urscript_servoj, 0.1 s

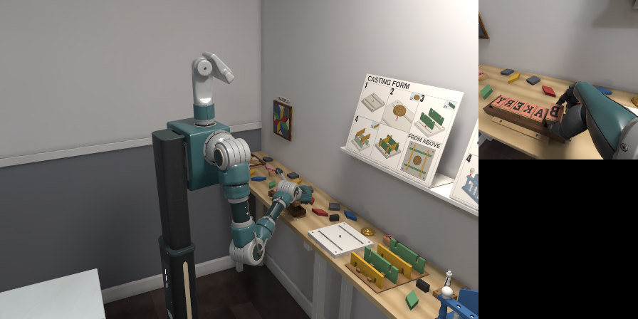R joints -2 12 -19 119 14 -55 43, 490 2 74, 21 58 -79, 98 -15 16, 21, tips 15 21 124, 15 71 125, 6 44 66, -10 40 59, -21 40 53. Torso joints 779. Base. Camera -573 -1225 882, 49 79 -36, 84 -54 -2
servoj([-0.0285, 0.2108, -0.3355, 2.0775, 0.2361, -0.9644, 0.7532])
rq_move(198)
set_thumb([0.015, 0.021, 0.124])
set_index([0.015, 0.071, 0.125])
set_middle([0.006, 0.044, 0.066])
set_ring([-0.010, 0.040, 0.059])
set_little([-0.021, 0.040, 0.053])
set_torso([0.779])
set_base([0.000, 0.000, 0.0000])

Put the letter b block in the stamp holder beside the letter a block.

servoj([-0.0319, 0.2202, -0.3764, 2.0573, 0.1773, -0.9257, 0.8100])
rq_move(237)
set_thumb([0.016, 0.033, 0.122])
set_index([0.016, 0.059, 0.123])
set_middle([0.006, 0.044, 0.063])
set_ring([-0.010, 0.041, 0.057])
set_little([-0.021, 0.040, 0.052])
set_base([0.000, 0.000, -0.0001])
